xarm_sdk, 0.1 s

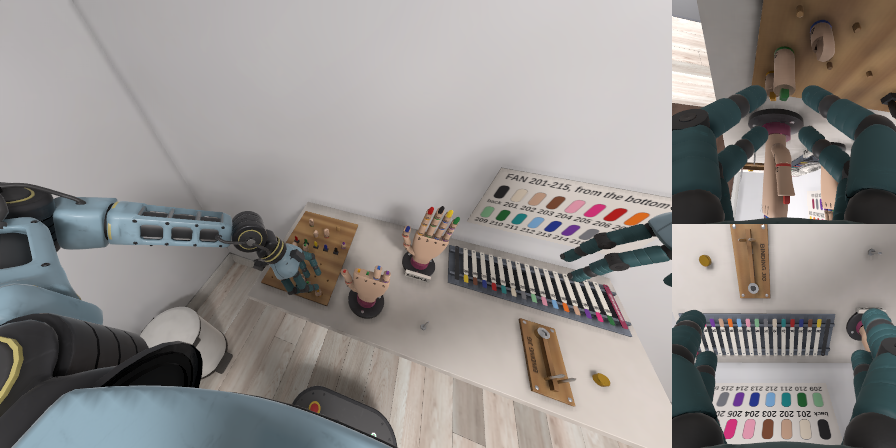R 420 -329 316, 0 0 -100, 0 100 0, 112, tips 19 -66 131, 19 66 131, -19 66 131, -19 -66 131. L 373 184 71, 12 -49 -86, 97 24 0, 25, tips 19 21 131, 19 -21 131, -19 -21 131, -19 20 131. Base. Camera 127 26 616, 63 22 -75, 33 -94 0
right.set_servo_cartesian([419.5, -328.5, 316.2, -179.9, -0.1, -180.0])
right.set_gripper_position(850)
right.move_thumb(18.6, -65.9, 131.1)
right.move_index(18.6, 65.7, 131.2)
right.move_middle(-18.6, 65.7, 131.2)
right.move_ring(-18.6, -65.7, 131.2)
left.set_servo_cartesian([372.8, 183.5, 70.8, -179.9, 30.2, 104.1])
left.set_gripper_position(192)
left.move_thumb(18.8, 20.8, 131.2)
left.move_index(18.6, -20.6, 130.8)
left.move_middle(-18.6, -20.9, 130.7)
left.move_ring(-18.6, 20.2, 131.2)
base.move(0.0, 0.0, 0.0)

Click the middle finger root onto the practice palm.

right.set_servo_cartesian([419.4, -328.5, 316.2, -180.0, -0.1, -180.0])
left.set_servo_cartesian([373.7, 180.8, 59.6, -180.0, 30.2, 104.1])
left.set_gripper_position(193)
left.move_thumb(18.7, 20.9, 131.1)
left.move_index(18.6, -20.0, 130.8)
left.move_middle(-18.6, -20.1, 130.6)
left.move_ring(-18.6, 19.6, 131.4)
base.move(-0.1, 0.0, 0.0)
